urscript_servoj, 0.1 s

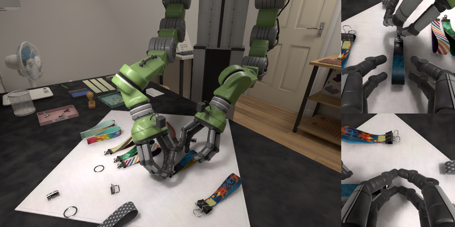R joints -1 34 24 33 53 -84 56, 725 -68 44, 33 47 -82, 82 -58 0, 0, tips 18 -5 146, 18 7 146, -18 6 146, -18 -7 146. L joints -15 -3 40 66 35 -74 89, 629 -13 42, 54 -39 -75, -57 -82 0, 42, tips 18 29 147, 18 -29 146, -18 -29 146, -18 29 146. Torso joints 658. Base. Camera 1100 56 414, -86 -24 -46, -27 96 0
servoj([-0.0214, 0.5860, 0.4142, 0.5846, 0.9337, -1.4620, 0.9705]) # right
rq_move(255) # right
set_thumb([0.018, -0.005, 0.146]) # right
set_index([0.018, 0.007, 0.146]) # right
set_middle([-0.018, 0.006, 0.146]) # right
set_ring([-0.018, -0.007, 0.146]) # right
servoj([-0.2695, -0.0600, 0.6972, 1.1443, 0.6165, -1.2873, 1.5526]) # left
rq_move(171) # left
set_thumb([0.018, 0.029, 0.147]) # left
set_index([0.018, -0.029, 0.146]) # left
set_middle([-0.018, -0.029, 0.146]) # left
set_ring([-0.018, 0.029, 0.146]) # left
set_torso([0.658])
set_base([0.000, 0.000, 0.0000])

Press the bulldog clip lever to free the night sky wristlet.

servoj([-0.0210, 0.5896, 0.4055, 0.5810, 0.9300, -1.4503, 0.9616]) # right
set_thumb([0.018, -0.002, 0.145]) # right
set_index([0.018, 0.002, 0.144]) # right
set_middle([-0.018, 0.002, 0.144]) # right
set_ring([-0.018, -0.003, 0.144]) # right
servoj([-0.2733, -0.0618, 0.6812, 1.1395, 0.6019, -1.2529, 1.5392]) # left
rq_move(207) # left
set_thumb([0.018, 0.017, 0.147]) # left
set_index([0.018, -0.018, 0.146]) # left
set_middle([-0.018, -0.018, 0.146]) # left
set_ring([-0.018, 0.018, 0.146]) # left
set_base([0.000, 0.000, 0.0003])
